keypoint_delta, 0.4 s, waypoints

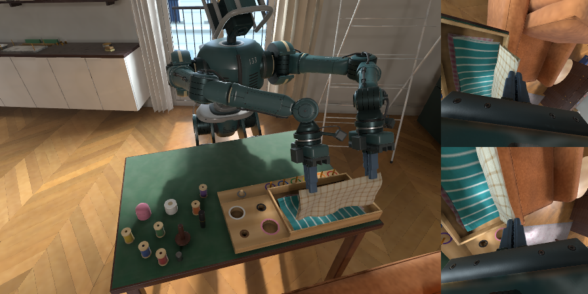R 232 494 460, 11 88 -47, 20 -48 -85, 2. L 410 489 502, 11 88 -47, 21 -48 -85, 2. Base. Camera 666, -2 61 80, 100 3 0

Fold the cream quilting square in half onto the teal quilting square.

R501526494499501503501497495 L501526493502497495500502503 B500500500
